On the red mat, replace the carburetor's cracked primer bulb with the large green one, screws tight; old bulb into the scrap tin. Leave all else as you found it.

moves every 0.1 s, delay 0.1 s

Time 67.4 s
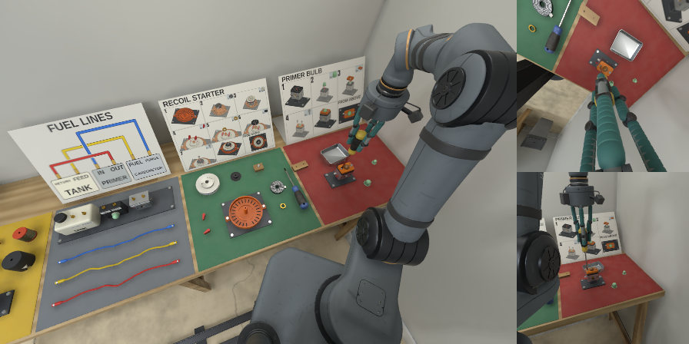C557 R582633367500600500471500596032e574544311

R500502501500475500500
R500502501500490500500
hold
hold
R500502500501510500500
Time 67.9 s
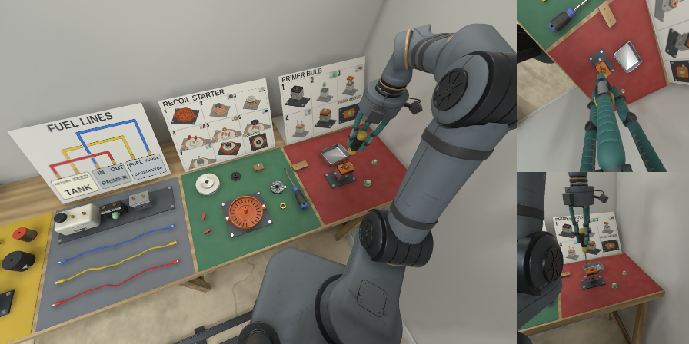C557 R582633368500600499450500587032e575544312

R500502500501518500500
R500502500500514500500
hold
hold
hold
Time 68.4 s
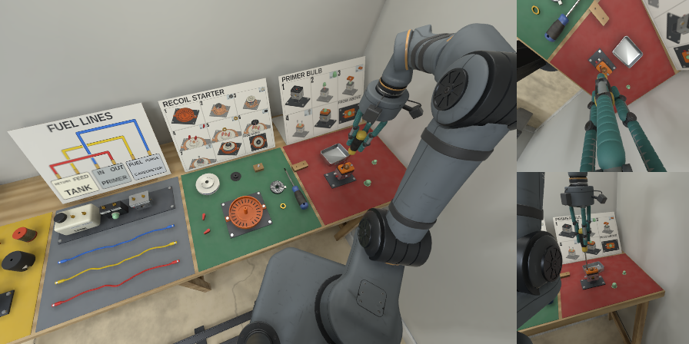C557 R582633367500600500466500594032e574544311

R500498500
R500494501500503500500
R500494501500520500500e494498500
R500496500500539500500
R499499501500551500500
R500500501500556499500
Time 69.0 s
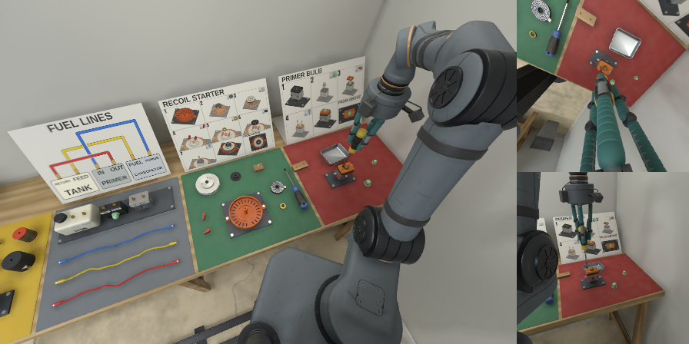C557 R582631368500600500515500599032e572543311

R501500501500559500500
R500500501500559500500
R500504501500554500500
R500508501500543499500
R500507500500509500500
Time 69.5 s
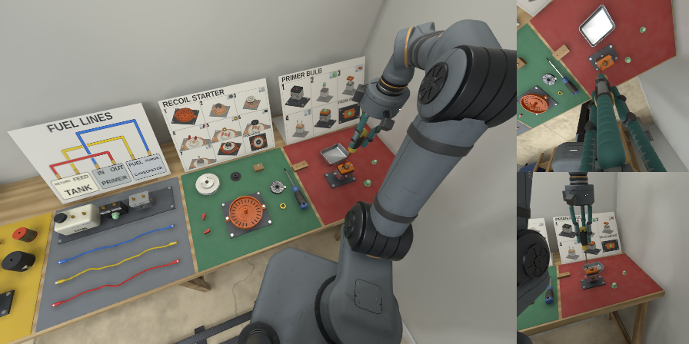C557 R582633368500600500591500541032e569543313

R500502500500472500500
R501502499500450500500
R500502499500442500500
R500502499500439500500
R501502499500440500500
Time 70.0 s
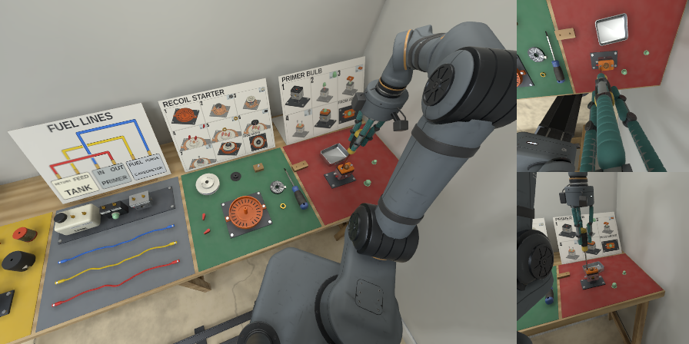C557 R582633368500600500522500598032e572544312

R501502500500444500500
R501502500500451500500
R500502500500470500500
hold
hold
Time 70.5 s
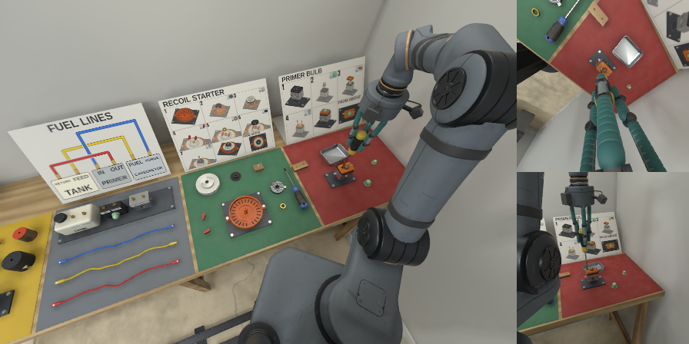C557 R582633367500600500467500594032e574544312

hold
R500498500
R500494500500502500500
R500494501500519500500
R499496501500538500500
R499499501500550500500
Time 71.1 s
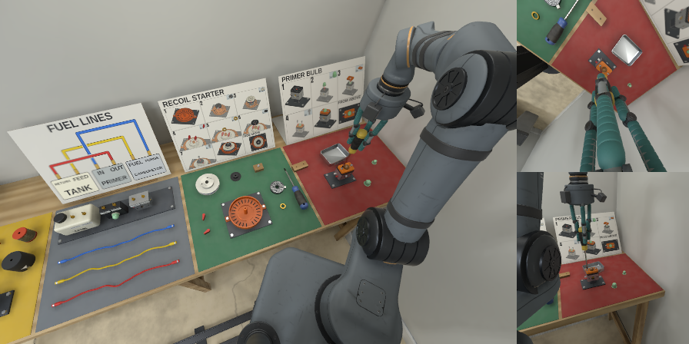C557 R582631368500600500486500599032e573544311

R500500501500557499500
R500500501500560499500
R500499501500559500500
R501499501500559500500
R501500501500560500500e489500504
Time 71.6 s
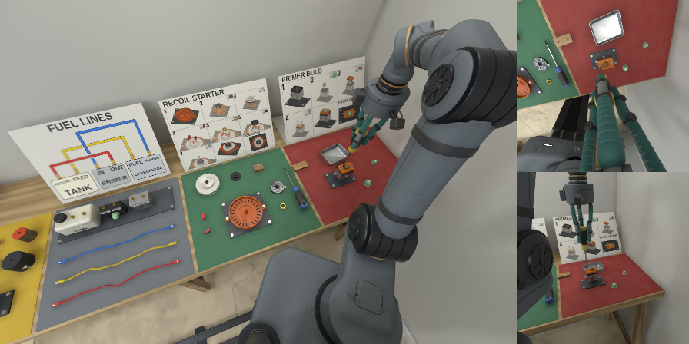C557 R582631368500600500580500560032e570543312

R501500501500560499500
R500500500500560499500
R501500500500560499500
R502500500500560500500
R502500500500560500500
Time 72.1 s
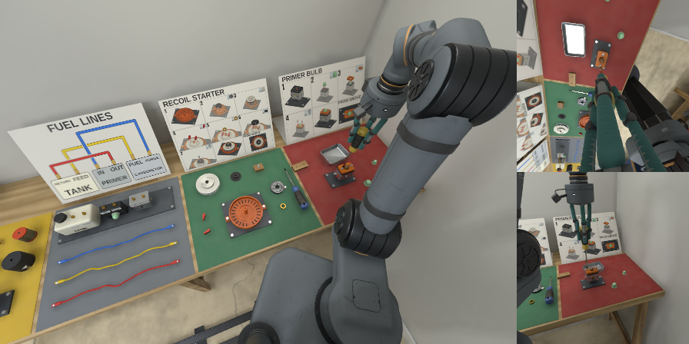C557 R582631368500600500583500444032e565544314

R500500499500559500500
R500500499500559499500
R500499499500560499500
R500499499500560499500
R500500499500560500500
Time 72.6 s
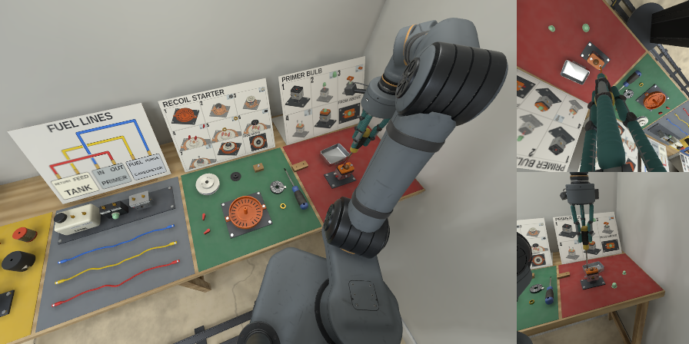C557 R583631368500600500498500400032e561544315

R500500499500560500500
R500501499500559499500
R500505499500555499500
R499508499500544500500
R500506499500509500500
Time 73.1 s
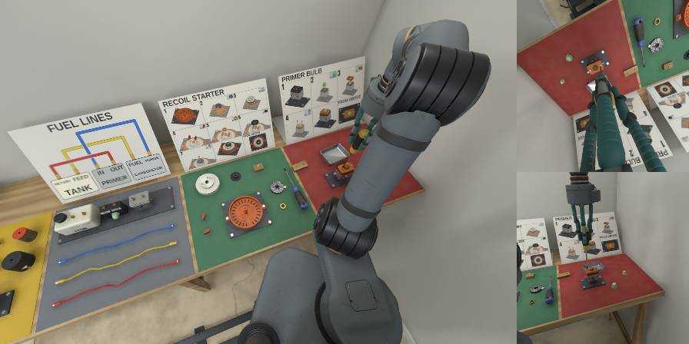C557 R583633367500600500412500453032e558545316

R500503500500471500500
R501502501499450500500
R501502501499442500500
R501502501500439500500
R501502501500439500500
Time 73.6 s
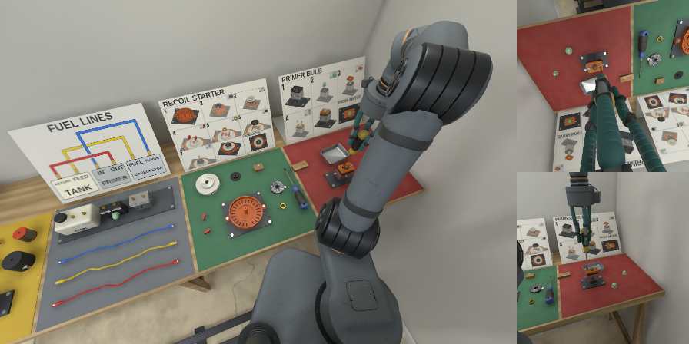C557 R583633368501600500458500409032e560544315

R500502501500439500500
R500502501499439500500
R500502501499438500500
R500502500500438500500
R500502500500438500500
